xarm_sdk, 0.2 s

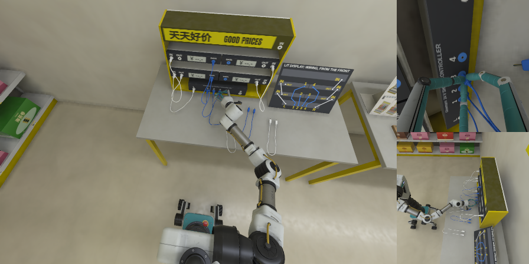R 941 -45 53, 85 29 -45, -53 45 -72, 4, tips 0 0 196, 10 8 198, -9 8 198. Base. Camera 145 3 960, 45 7 -89, 14 -99 0
arm.set_servo_cartesian([941.0, -45.0, 52.7, -122.0, 32.5, -89.6])
arm.set_gripper_position(20)
arm.move_thumb(0.0, -0.3, 196.3)
arm.move_index(10.1, 7.9, 198.5)
arm.move_middle(-9.1, 8.0, 198.2)
base.move(0.0, 0.0, 0.0)

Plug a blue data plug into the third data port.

arm.set_servo_cartesian([947.0, -46.6, 51.3, -121.8, 40.3, -89.8])
arm.set_gripper_position(150)
arm.move_thumb(0.0, 10.2, 192.0)
arm.move_index(-27.5, -7.8, 179.1)
arm.move_middle(26.7, -7.7, 179.4)
base.move(0.1, 0.1, 0.0)
